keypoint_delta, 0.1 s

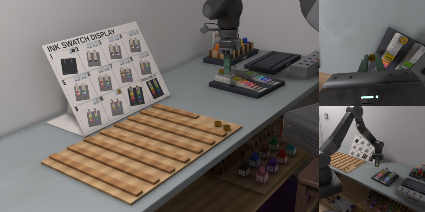R 226 473 1501, -1 100 -1, 27 1 96, 20. Base. Camera 566, -2 37 93, 100 4 0

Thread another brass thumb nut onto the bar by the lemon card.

R514502545506500521498499482 B500500500
